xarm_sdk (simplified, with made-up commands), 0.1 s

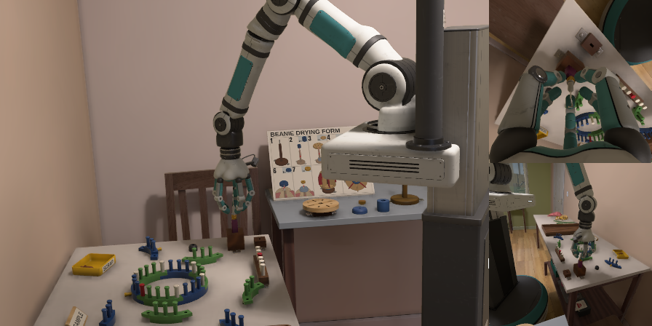R 555 -83 812, 0 0 -100, -30 95 0, 34, tips 0 -26 146, 24 -8 146, 15 20 146, -15 20 146, -24 -8 146. Base. Camera -321 1466 1339, 46 -86 -22, -88 -46 -5
arm.set_servo_cartesian([555.4, -82.9, 812.1, -179.9, -0.2, -162.3])
arm.set_gripper_position(184)
arm.move_thumb(0.0, -25.8, 146.4)
arm.move_index(23.7, -8.1, 146.2)
arm.move_middle(14.5, 19.8, 146.1)
arm.move_ring(-14.9, 20.0, 146.1)
arm.move_little(-23.5, -7.5, 145.8)
base.move(0.0, 0.0, 0.0)

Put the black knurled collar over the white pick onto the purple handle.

arm.set_servo_cartesian([555.4, -82.8, 812.2, -179.9, -0.1, -162.4])
arm.set_gripper_position(202)
arm.move_thumb(0.0, -26.8, 146.5)
arm.move_index(25.6, -8.7, 146.4)
arm.move_middle(15.8, 20.9, 146.2)
arm.move_ring(-15.9, 21.7, 146.3)
arm.move_little(-25.4, -7.9, 146.0)
base.move(-0.1, 0.1, 0.0)
